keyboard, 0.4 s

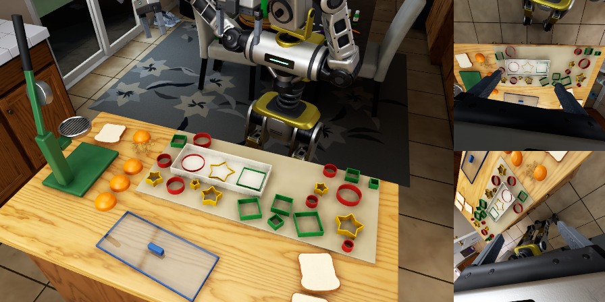R -263 535 1175, 22 91 -36, -61 42 67, 110. L 31 430 930, 0 100 0, 84 0 -54, 110. Base. Camera 1843, 0 69 72, 100 1 0

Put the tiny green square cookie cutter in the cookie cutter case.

R> a5 f38 s19 k9 e2 l11
